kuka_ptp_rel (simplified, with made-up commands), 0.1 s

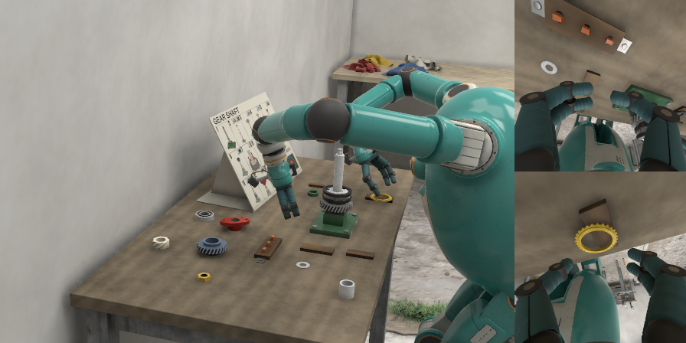R joints 85 81 -76 122 -64 87 -16, 285 -245 53, -57 9 -82, -28 -96 9, 79, tips 0 -49 145, 12 47 146, -12 47 146. L joints 118 65 -101 97 -60 76 -22, 463 179 90, -29 -11 -95, 35 -94 0, 22, tips 0 22 130, 12 -17 131, -12 -17 131. Torso joints 410. Camera 60 1807 766, 28 -91 -32, -95 -30 3

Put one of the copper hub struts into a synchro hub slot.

R: GRIP(79.2)
L: PTP_REL {A1 -0.48, A2 0.04, A3 0.27, A4 -0.75, A5 -1.17, A6 0.82, A7 -4.39}
L: GRIP(20.1)
L: SET_thumb({thumb_x 0.0, thumb_y 2.8, thumb_z -0.7})
L: SET_index({index_x 0.0, index_y 1.5, index_z -0.8})
L: SET_middle({middle_x 0.0, middle_y 1.5, middle_z -0.9})
